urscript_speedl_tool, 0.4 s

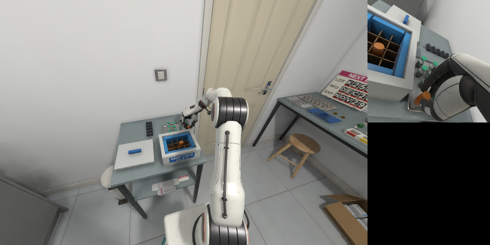R 38 634 692, -4 100 0, -100 -4 9, 15, tips 22 48 176, 34 85 178, 8 84 178, -14 57 88, -30 57 79. Base. Camera 710, 0 65 76, 100 0 0

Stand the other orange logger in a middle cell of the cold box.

speedl(in_tool([0.039, 0.021, -0.185, 0.00, 0.00, 0.28]), a=5)
rq_move(254)
set_thumb([0.000, 0.000, 0.000])
set_index([0.000, -0.002, -0.002])
set_middle([0.000, 0.000, 0.000])
set_ring([0.000, 0.003, -0.011])
set_little([-0.002, 0.004, -0.010])
set_base([0.000, 0.000, 0.000])
